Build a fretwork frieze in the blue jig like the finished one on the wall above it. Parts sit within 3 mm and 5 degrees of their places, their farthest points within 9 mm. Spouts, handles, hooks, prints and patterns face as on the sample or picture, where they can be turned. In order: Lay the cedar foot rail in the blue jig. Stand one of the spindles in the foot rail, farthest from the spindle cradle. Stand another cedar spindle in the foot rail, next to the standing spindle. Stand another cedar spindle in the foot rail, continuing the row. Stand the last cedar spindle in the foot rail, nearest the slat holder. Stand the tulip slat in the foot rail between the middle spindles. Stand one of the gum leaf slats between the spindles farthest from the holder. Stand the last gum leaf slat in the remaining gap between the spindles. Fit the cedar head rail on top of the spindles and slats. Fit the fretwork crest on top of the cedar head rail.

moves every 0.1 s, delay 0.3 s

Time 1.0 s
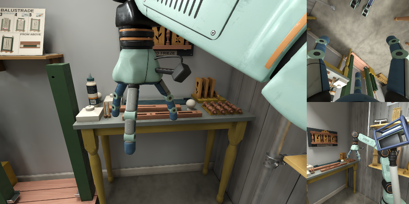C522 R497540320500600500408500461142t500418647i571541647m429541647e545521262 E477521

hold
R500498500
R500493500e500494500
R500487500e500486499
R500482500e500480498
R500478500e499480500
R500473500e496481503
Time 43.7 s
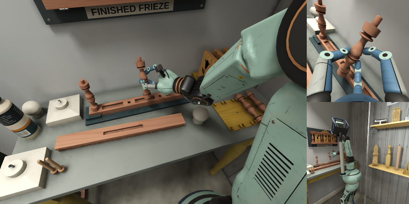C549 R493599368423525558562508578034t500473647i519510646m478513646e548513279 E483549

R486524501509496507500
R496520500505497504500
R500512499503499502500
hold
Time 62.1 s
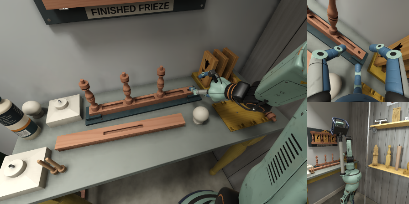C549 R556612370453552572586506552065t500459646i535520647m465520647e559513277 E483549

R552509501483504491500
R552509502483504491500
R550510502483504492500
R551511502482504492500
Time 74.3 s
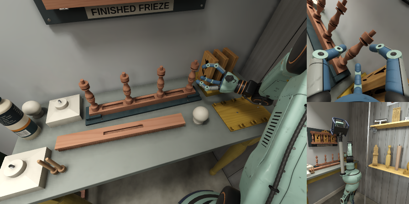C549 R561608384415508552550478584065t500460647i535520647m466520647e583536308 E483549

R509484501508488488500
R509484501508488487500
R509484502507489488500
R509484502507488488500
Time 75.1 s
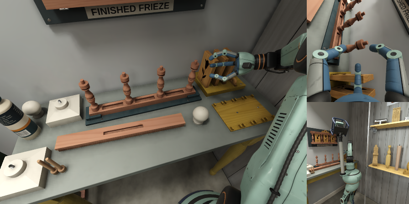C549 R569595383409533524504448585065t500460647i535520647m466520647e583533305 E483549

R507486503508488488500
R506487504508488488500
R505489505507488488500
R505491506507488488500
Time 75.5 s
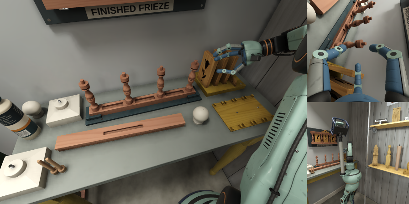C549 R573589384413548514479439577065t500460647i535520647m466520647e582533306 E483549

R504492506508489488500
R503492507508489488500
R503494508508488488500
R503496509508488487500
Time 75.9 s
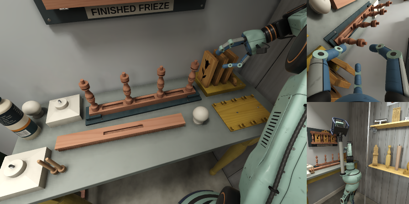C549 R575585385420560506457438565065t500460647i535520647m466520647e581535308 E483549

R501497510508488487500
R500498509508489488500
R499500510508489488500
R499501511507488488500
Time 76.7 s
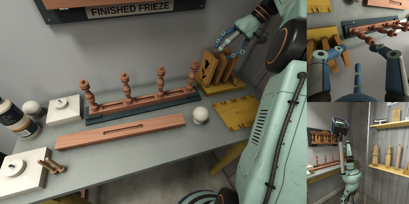C549 R577583394449586499417451526065t500460647i535520647m466520647e576539314 E483549

R496507514508488487500
R496507515508489487500
R496508515508489487500
R496508515508488488500
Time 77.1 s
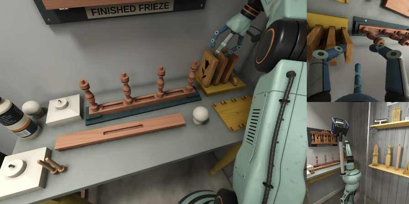C549 R577585400466594502406466505065t500460647i535520647m466520647e572540317 E483549

R495508515508488488500
R496508514508490488500
R496506512506491490500
R497504509505493492500
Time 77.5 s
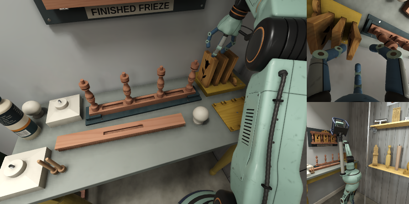C549 R575589407483598509402485485065t500460647i535520647m466520647e567539317 E483549

hold
hold
hold
hold
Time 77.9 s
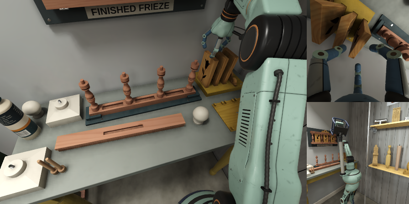C549 R574591411495599516404500473065t500460647i535520647m466520647e562537317 E483549

R499505499t500503500i498499500m502499500
R499511498t500508500i493496500m506496500
R500515498t500505499i494497499m506497499
R500517499t500504500i497498500m503498500
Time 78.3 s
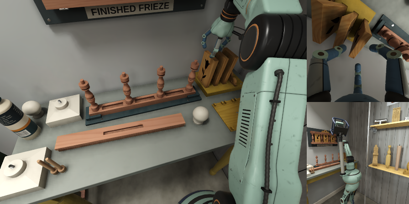C549 R574592411495598517404500473064t500460647i535520647m466520647e562537316 E483549

R500515500t500505500i496498500m504498500
R500511500m504498500
R500505499t500504500i496498500m504498500
Rt500504499i495497499m505497499
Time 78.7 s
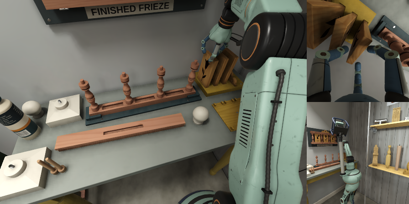C549 R574598411495599516404500473052t500466646i530517646m471517646e562536316 E483549

R500500500t500509497i489494496m511493496
Rt500499500i499500500m500500501
Rt500504501m497501501
Rt500504502m495503502
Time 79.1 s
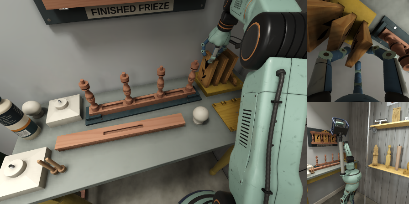C549 R574600411495599517404500473040t500472646i525514646m476514646e562536315 E483549

Rt500504501
Rt500504501
Rt500505501
hold
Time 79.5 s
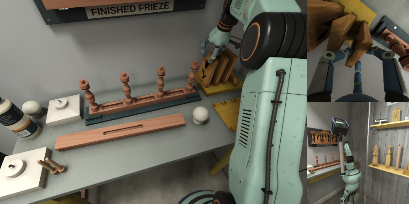C549 R574600411495599517404500473037t500477647i524514646m476514646e562536315 E483549

Rt500505501
Rt500505501
Rt500506500
Rt500510497
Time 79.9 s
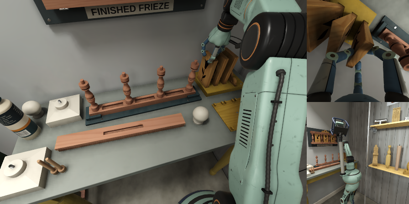C549 R574600411495599517404500473036t500481648i525515646m475515647e562536315 E483549

Rt500515493
hold
hold
R500492500
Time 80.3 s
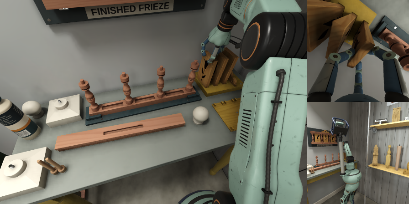C549 R574600411495598517404500473035t500484649i525517647m475518647e562536315 E483549

R500483500
R501471497
R503465491500502500500
R507473474500506500500
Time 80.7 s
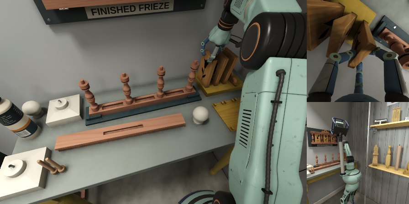C549 R574598411495599517404500473035t500487648i525520647m475520647e562536315 E483549

R512487457500509500500
R513493446500511501500
R509496446500513501500
R497497453500515501500
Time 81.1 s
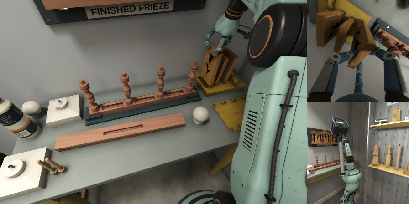C549 R576587403496598517402500479035t500487648i525520647m475520647e562531310 E483549

R484498461500518501500
R471499472500519501500
R463499480499519501500
R460499485499518501500
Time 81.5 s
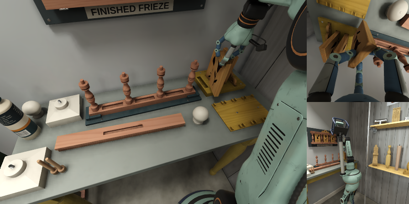C549 R578585381498598519400498499035t500487648i525520647m475520647e558517288 E483549

R459499488500518501500
R459499488500519501500
R458499488500519502500
R459500488500519502500
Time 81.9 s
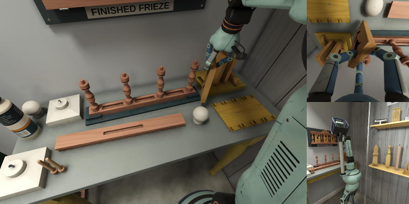C549 R562585373503598519404497528035t500487648i525520647m475520647e552513276 E483549

R459499488500520502500
R459500488500519501500
R460499488500518501500
R458499488501519502500
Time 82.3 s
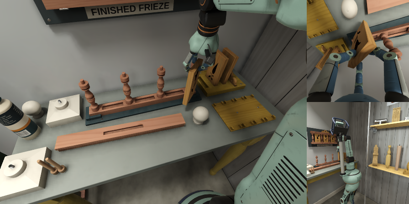C549 R544585367507598519416495555035t500487648i525520647m475520647e549511271 E483549

R459499488501520502500
R458500488500520502500
R458500489500519502500
R457501492500518502500
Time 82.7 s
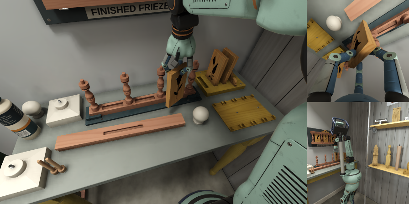C549 R526585362511598518435493576035t500487648i525520647m475520647e547511270 E483549

R458502496500518501500
R463505508500514501500
R470507520500510501500
R480509527500505501500
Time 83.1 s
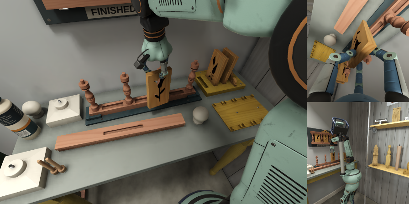C549 R508585358513598515459492591035t500487648i525520647m475520647e542512273 E483549

R488508528
R493506524
R495505518
R498503510
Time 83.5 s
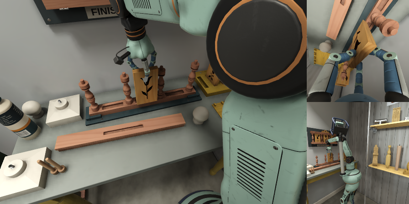C549 R496588366515598513471492595035t500487648i525520647m475520647e533517284 E483549

hold
hold
hold
hold
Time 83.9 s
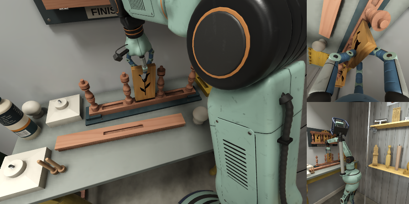C549 R494590373514598513471492595035t500487648i525520647m475520647e530521291 E483549

hold
R499500500
R498501499
R498502498
R498502499
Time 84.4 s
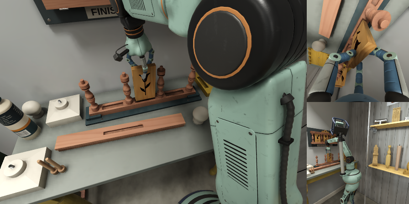C549 R494590373514598513471491595035t500487648i525520647m475520647e530521291 E483549

R499503500
R500505500
R501505500
R500503500
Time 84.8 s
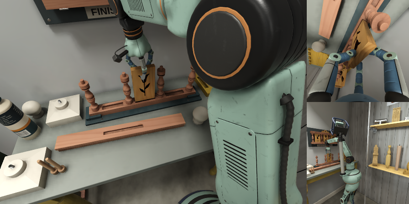C549 R494591373514598513471491595035t500487648i525520647m475520647e530521291 E483549

R500502499
hold
R500501500
hold
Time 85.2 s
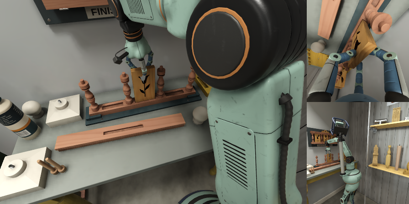C549 R494592373514598513471491595035t500487647i525520647m475520647e529521291 E483549

hold
R500504500
R500508500
R500510501
R500511501
R501509501
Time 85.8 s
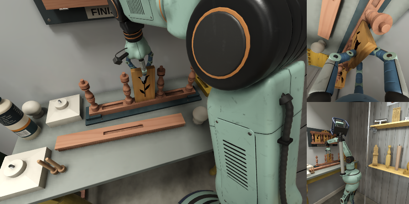C549 R494593372514598513471491595035t500488647i525520647m475520647e530521291 E483549

R500507500t500500499
R500506500
Rt500501499
Rt500504498
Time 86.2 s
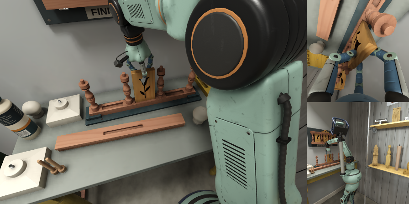C549 R494595373514598514471491595035t500488647i524521646m475521647e529522291 E483549

Rt500506498
Rt500505499i501497500m500497500
R500505501t500501500i500499500m500499500
R500505502t500498500i501500500m499500500
R499505502t500496500i503501500m497501500
R499504503t500494500i505502500m495502500
Rt500479500i512503501m489503500
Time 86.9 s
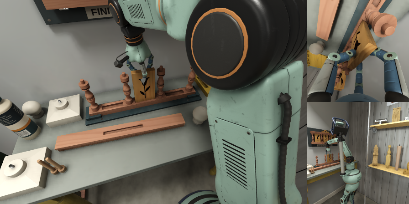C549 R494596373514598514471491595036t500487647i524521646m475520647e529522292 E483549

R500500501t500482500i508500501m493500500
R500498501t500488500i503497501m499497500
R500495502t500498500i496495500m505495500
R499484501i495495500
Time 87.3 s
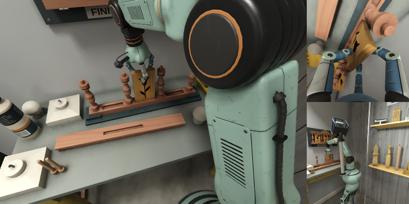C549 R494597373514598513471491595054t500473647i531523647m467522647e529522292 E483549

R501474501m504497500
R512470505500495499500
R524473510500490499500
R534483515500486499500
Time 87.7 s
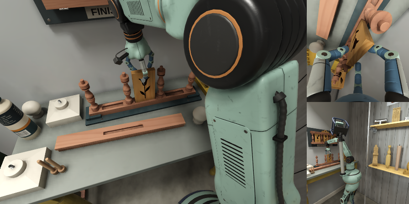C549 R493592374514598513471491595053t500467647i530518647m470518647e529522292 E483549

R540494517499483499500
R541500518499481499500
R541500518500481499500
R540499517500482499500
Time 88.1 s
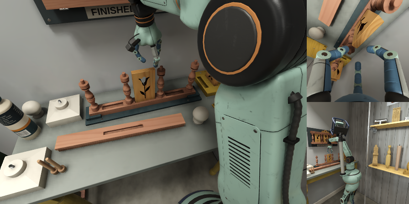C549 R502583378513598515459492591051t500467647i529517647m471517647e533521291 E483549

R540499517500481499500
R541500517500481498500
R540500517500482498500
R539500517500482499500
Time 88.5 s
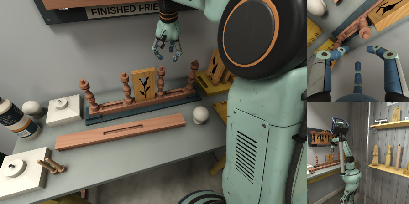C549 R522582386509598517432493573050t500467647i529517647m472517647e539520292 E483549

R538500517500482499500
R539500517500481498500
R540500517499481498500
R540500517499481499500
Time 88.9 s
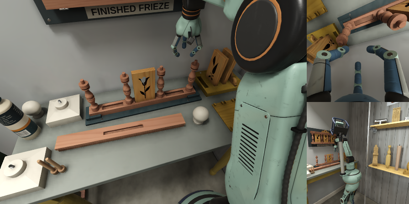C549 R540582394506598519415495552050t500467647i529517647m472517647e545521296 E483549

R540500517500482499500
R541501518500482499500
R541503518500481499500
R540507517500481498500
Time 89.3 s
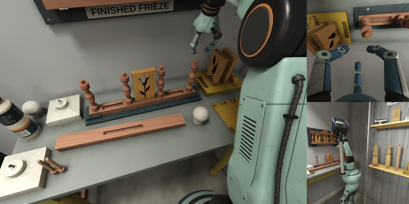C549 R557582401502598518403497526050t500467647i529517647m472517647e551525302 E483549

R538510516500482498500
R536514516500482499500
R534517515500483499500
R526515511500487499500
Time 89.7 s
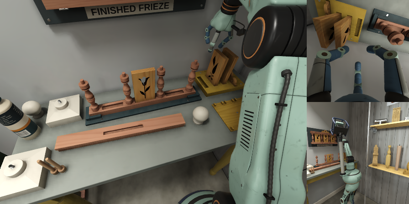C549 R574584409498598518400499498050t500467647i529517647m472517647e560532312 E483549

R516510507500491499500
R507505503
hold
hold
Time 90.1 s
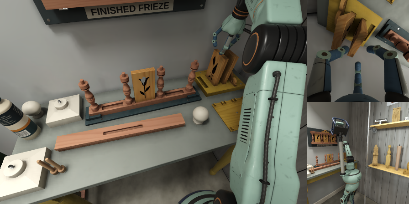C549 R587590414495599517403500475050t500467647i529517647m472517647e568543321 E483549

R500506500t500502500i499499500m501499500
R500511500t500505498i494497498m506496498
R500516500500499500500t500504500i497498500m503498500
R500518501t500505498i494496498m506496498
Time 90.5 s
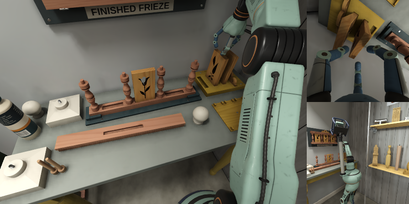C549 R588591415496599517404500473050t500467647i529517647m472517647e569545322 E483549

R500516500t500499500i501500500m499500500
R500512500t500499500i501500500
Rm498501501
R500502500t500500501
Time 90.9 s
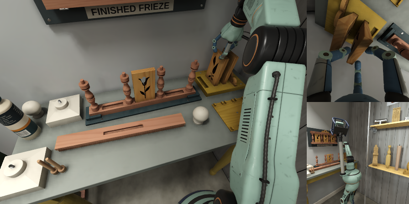C549 R588599415495599516404500472039t500472646i524514646m476514646e569544322 E483549

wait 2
Rt500506501
Rt500504501
Rt500504501
Rt500505501
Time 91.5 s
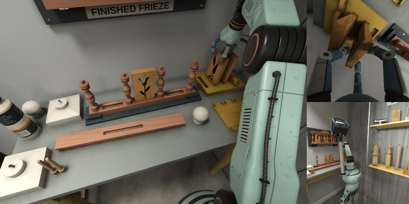C549 R588601415496599516404500472042t500471647i525514646m475514646e569544321 E483549

Rt500505501
Rt500507500
Rt500508499
Rt500509498
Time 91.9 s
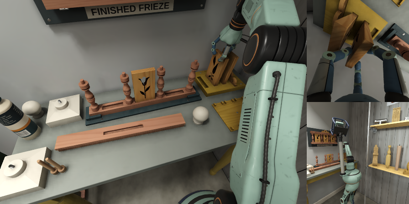C549 R588601415496599516404500472039t500476648i525514646m475514646e569544321 E483549

Rt500510497
Rt500512495i500499500
Rt500513494
Rt500514493
